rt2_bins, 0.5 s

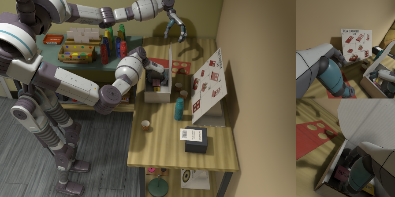R 617 314 35, 2 0 -100, 99 10 2, 56, tips 22 20 153, 30 96 154, 5 96 155. L 700 557 213, -22 -67 -71, -95 31 0, 78, tips 22 -9 153, 30 -107 155, 6 -107 154. Base. Camera 737 -1114 1279, -9 71 -70, 99 12 0

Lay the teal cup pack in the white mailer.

0 122 122 188 136 125 121 95 128 119 128 128 135 128 128 135 127 128 128 128 128 128 128 87 128 128 128 128 128 128 128 128 128 128 128 128
